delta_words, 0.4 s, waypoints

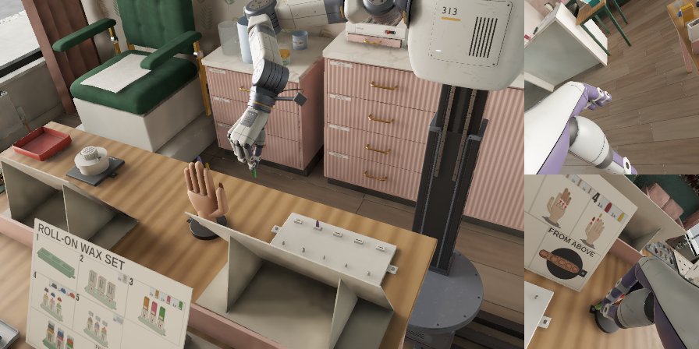R -81 697 910, -3 100 -7, -62 -7 -78, 0, tips 15 38 125, 17 51 125, 6 45 62, -10 42 56, -22 41 51. L 506 482 655, 0 100 0, 17 0 99, 96, tips 15 12 123, 21 -106 124, 4 -106 125, -13 -107 122, -28 -104 102. Base. Camera 913, -5 62 78, 100 8 0

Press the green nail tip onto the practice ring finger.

R left 110 up 45 away 37 tipaway 0t501512496i501494498m500500500r500500500l501499501 L right 0 B500500500
